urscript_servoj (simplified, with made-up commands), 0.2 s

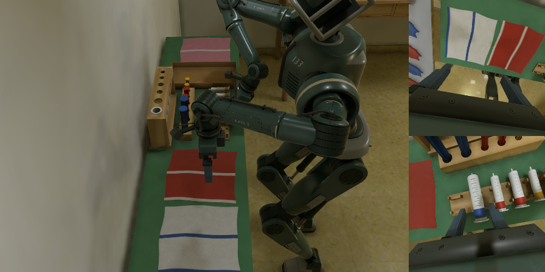R joints 101 27 -131 142 -141 77 -52, 331 -117 86, 50 1 -87, 1 -100 0, 48. L joints -20 120 26 108 118 -85 28, 394 367 302, 0 0 -100, 0 -100 0, 110. Torso joints 345. Base. Camera 346 1184 1195, 5 -72 -69, -100 -3 -4
right: servoj([1.7588, 0.4636, -2.2876, 2.4738, -2.4625, 1.3404, -0.9121])
right: rq_move(144)
left: servoj([-0.3472, 2.0896, 0.4605, 1.8776, 2.0522, -1.4848, 0.4942])
left: rq_move(0)
set_torso([0.345])
set_base([0.000, 0.000, 0.0000])

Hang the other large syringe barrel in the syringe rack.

right: servoj([1.7420, 0.4623, -2.2979, 2.4673, -2.4824, 1.3396, -0.9055])
